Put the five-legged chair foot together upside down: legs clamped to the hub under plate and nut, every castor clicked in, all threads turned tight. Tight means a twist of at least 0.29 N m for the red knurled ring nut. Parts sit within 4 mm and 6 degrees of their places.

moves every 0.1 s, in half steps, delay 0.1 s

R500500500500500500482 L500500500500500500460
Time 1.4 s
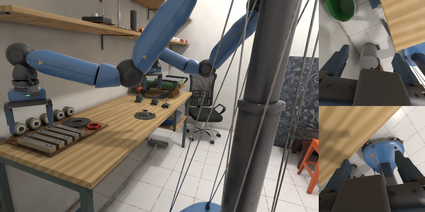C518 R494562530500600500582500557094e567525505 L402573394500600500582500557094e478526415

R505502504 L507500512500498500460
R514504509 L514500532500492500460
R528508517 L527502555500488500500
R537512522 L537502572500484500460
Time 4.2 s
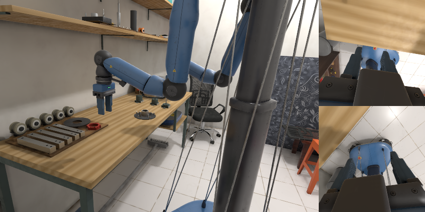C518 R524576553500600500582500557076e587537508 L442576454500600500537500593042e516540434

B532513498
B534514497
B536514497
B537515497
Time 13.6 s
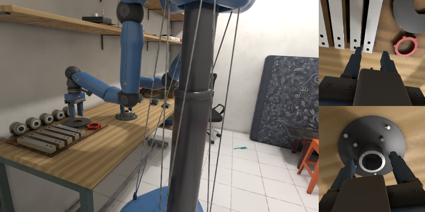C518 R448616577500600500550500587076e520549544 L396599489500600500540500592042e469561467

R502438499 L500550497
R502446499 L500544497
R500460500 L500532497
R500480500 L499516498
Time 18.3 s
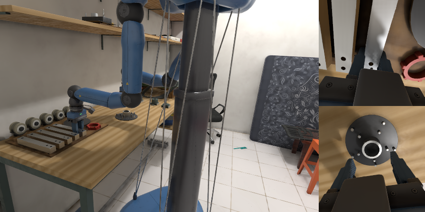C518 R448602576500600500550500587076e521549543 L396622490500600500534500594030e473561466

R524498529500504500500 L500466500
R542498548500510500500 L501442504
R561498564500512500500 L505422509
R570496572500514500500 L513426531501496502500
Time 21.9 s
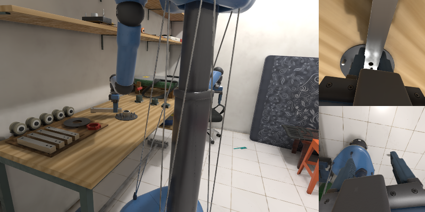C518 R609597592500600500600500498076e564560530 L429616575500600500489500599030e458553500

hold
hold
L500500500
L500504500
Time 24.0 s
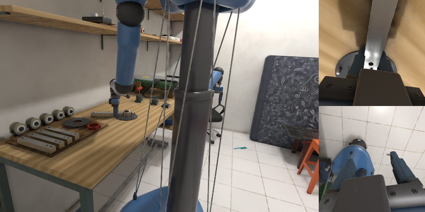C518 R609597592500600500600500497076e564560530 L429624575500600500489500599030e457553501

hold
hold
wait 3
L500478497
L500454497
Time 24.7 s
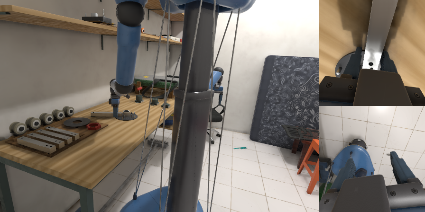C518 R609597592500600500600500497076e564560530 L429624575500600500489500599042e457553501

L499434498
L497424490
L484436459498506501500
L470456426498510501500
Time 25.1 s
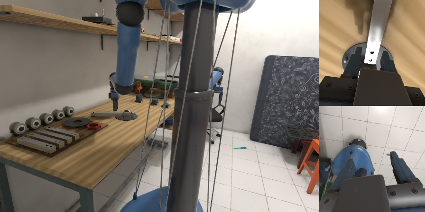C518 R609597592500600500600500497076e564560530 L429611574500600501489499599042e458554499

L462480404499514498500
L458496392499516498500
L457504388500516500500
L457506388498514501500
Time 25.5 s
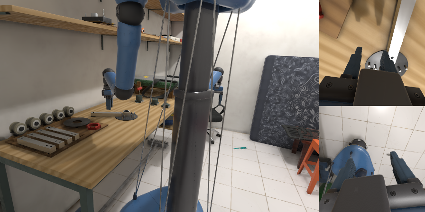C518 R609597592500600500600500497076e564560530 L421605554500600500499500600042e460558485

L457506388498514501500
L457504388497516500500
L455504389497516500500
L455504389498516501500
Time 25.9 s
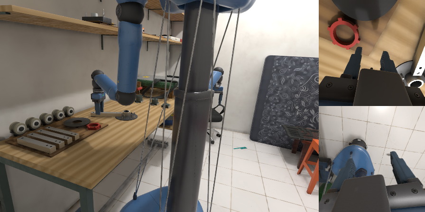C518 R609597592500600500600500497076e564560530 L412606530500600500511500599042e465560472

L457504388498516501500
L457504388498516501500
L457504391498516501500
L457504391498516501500
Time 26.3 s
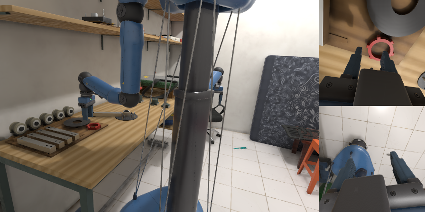C518 R609597592500600500600500497076e564560530 L401607503500600501524499597042e472561466

L459506397498514501500
L463508408497512500500
L474512434497510500500
L484518459500506500500
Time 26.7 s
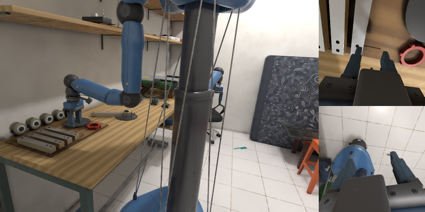C518 R609597592500600500600500497076e564560530 L394608484500600501533500594042e471561466

L492514481
L498504494
hold
hold
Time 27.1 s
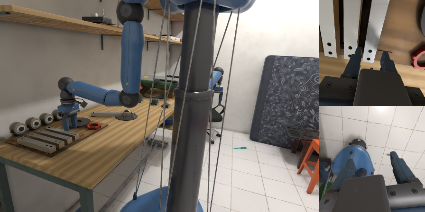C518 R609597592500600500600500497076e564560530 L392610478500600501535499594042e470561466

L499516498
L499532498498502501500
L500538500
L500538500500500500500
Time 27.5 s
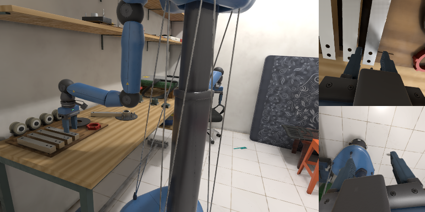C518 R609597592500600500600500497076e564560530 L392614478500600500536500593042e471561466

L500536500
L500530500
L500516500
hold
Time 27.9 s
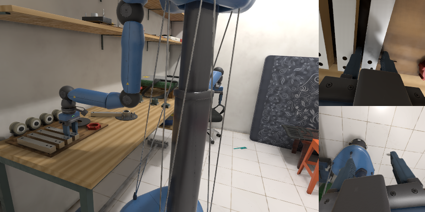C518 R609597592500600500600500497076e564560530 L392622478500600500536500593042e471561466

hold
L500500500500500500460
L500500500500500500460
L500498500500500500460
hold
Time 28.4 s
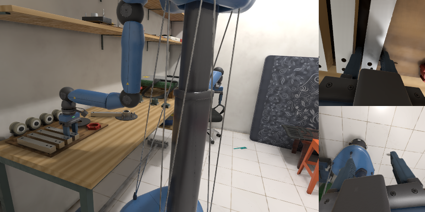C518 R609597592500600500600500497076e564560530 L392622478500600500536500593035e471561466

L500500500500500500470
hold
L500496500
L500476500
L498450501
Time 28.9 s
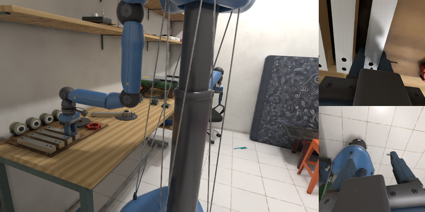C518 R609597592500600500600500497076e564560530 L392622478500600500536500593030e471561466

L502430509500496500500
L511422522500486500500
L527444555500468503500
L542474589501450502500
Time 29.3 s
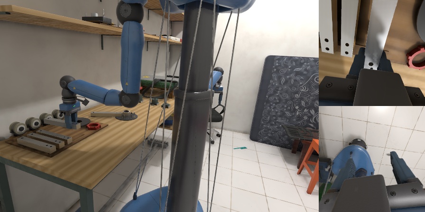C518 R609597592500600500600500497076e564560530 L393607482500600500528500596030e470561467

L551496606501440502500
L552506610501438502500
L553510612503438500500
L553510612503436500500
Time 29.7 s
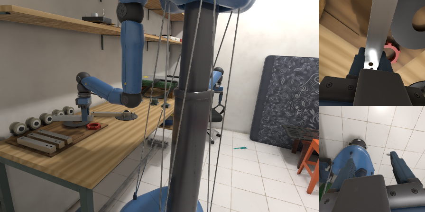C518 R609597592500600500600500497076e564560530 L404606505500600499483501599030e473561465

L555512610503436500500
L557510611501436502500
L564510606501436502500
L569510603501436502500
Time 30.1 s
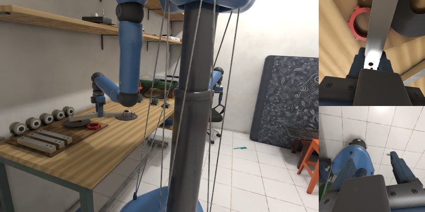C518 R609597592500600500600500497076e564560530 L417609529500600499438501579030e469561469

L576510598503436500500
R502500499 L581508592503438500500
L582510578500444500500
L577514566500450500500
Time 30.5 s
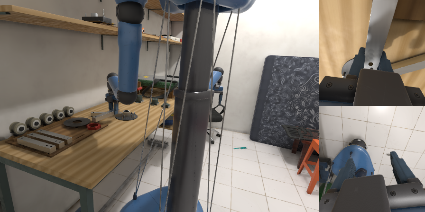C518 R609597592500600500600500497076e564560530 L434611550500600500409500542030e466560476

L556522542500466500500
L529530520500484500500
L509522505500494500500
hold
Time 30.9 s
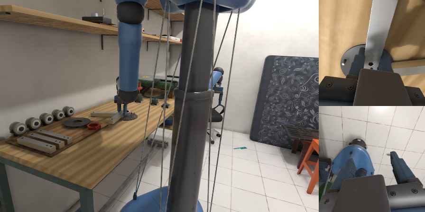C518 R609597592500600500600500497076e564560530 L444616558500600500402500521030e466559481

hold
L500498500
hold
L500502500
L500506500
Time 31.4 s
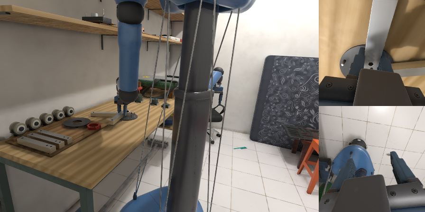C518 R609597592500600500600500497076e564560530 L444617558500600500402500521030e466559481

L500508500497500500500
L502510499
L502510499498500501500
L500508500
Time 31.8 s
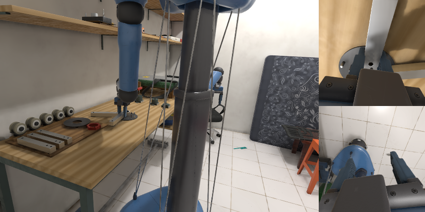C518 R609597592500600500600500497076e564560530 L444619558500600499402501521030e466559481

L499508498
L499508498
L500510500
L500510500
